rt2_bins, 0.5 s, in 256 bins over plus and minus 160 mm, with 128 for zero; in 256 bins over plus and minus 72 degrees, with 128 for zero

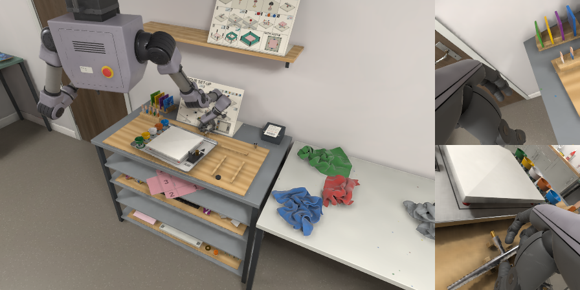R 416 -318 24, 0 1 -100, -33 94 2, 16, tips 15 24 109, 23 68 109, 5 44 74, -11 40 66, -27 37 59. L 380 329 251, -9 0 -100, -100 0 9, 57, tips 15 -11 124, 24 -82 125, 5 -83 126, -11 -40 66, -27 -38 60. Base. Camera -972 -642 1019, 78 14 -61, 20 -98 2

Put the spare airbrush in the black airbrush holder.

0 128 128 126 128 128 128 230 128 132 128 127 124 128 128 128 128 128 128 128 128 128 128 128 128 128 128 128 128 104 128 128 128 128 128 128 128 128 128 128 128 128 128 128 128 128 128 128
